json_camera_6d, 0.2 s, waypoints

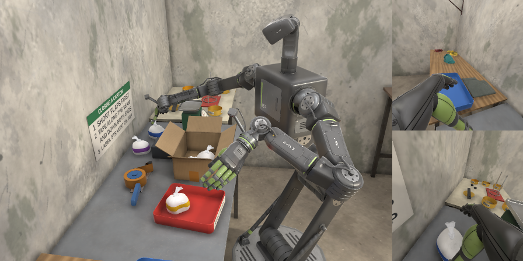R -248 -78 2020, -40 71 58, 20 -55 81, 96, tips 15 -23 117, 21 117 118, 4 117 119, -12 118 115, -28 114 95. L 37 134 1049, -70 60 38, 22 -33 92, 96, tips 15 12 123, 21 -106 124, 4 -106 125, -13 -107 122, -28 -104 102. Base. Camera 959, -5 -89 -45
{"right": {"position": [-0.248, -0.078, 2.020], "rotation": [-0.897, -0.436, -0.079, 0.195, -0.550, 0.812], "gripper": 0.096, "thumb": [0.015, -0.023, 0.117], "index": [0.021, 0.117, 0.118], "middle": [0.004, 0.117, 0.119], "ring": [-0.012, 0.118, 0.115], "little": [-0.028, 0.114, 0.095]}, "left": {"position": [0.037, 0.134, 1.049], "rotation": [-0.676, -0.730, -0.098, 0.218, -0.325, 0.920], "gripper": 0.096, "thumb": [0.015, 0.012, 0.123], "index": [0.021, -0.106, 0.124], "middle": [0.004, -0.106, 0.125], "ring": [-0.013, -0.107, 0.122], "little": [-0.028, -0.104, 0.102]}, "base": [0.000, 0.000, 0.000]}

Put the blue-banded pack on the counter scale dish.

{"right": {"position": [-0.249, -0.024, 2.064], "rotation": [-0.900, -0.428, -0.086, 0.182, -0.545, 0.819], "gripper": 0.096, "thumb": [0.015, -0.025, 0.115], "index": [0.021, 0.119, 0.116], "middle": [0.004, 0.120, 0.117], "ring": [-0.012, 0.120, 0.114], "little": [-0.028, 0.117, 0.093]}, "left": {"position": [0.037, 0.134, 1.049], "rotation": [-0.678, -0.729, -0.099, 0.215, -0.324, 0.921], "gripper": 0.096, "thumb": [0.015, 0.012, 0.123], "index": [0.021, -0.106, 0.124], "middle": [0.004, -0.106, 0.125], "ring": [-0.013, -0.107, 0.122], "little": [-0.028, -0.104, 0.102]}, "base": [0.000, 0.000, 0.000]}
